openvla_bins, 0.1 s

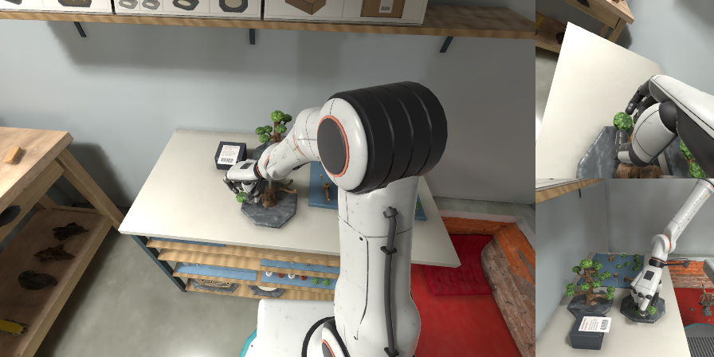R -93 70 891, -1 65 76, -80 -47 38, 21, tips 23 36 154, 24 94 154, 9 63 94, -14 59 83, -30 58 75. Base. Camera 786, 0 -65 -76

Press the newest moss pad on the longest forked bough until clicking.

128 128 128 128 128 128 44 128 127 128 128 128 128 128 128 128 128 128 128 128 128 128 128 128 128
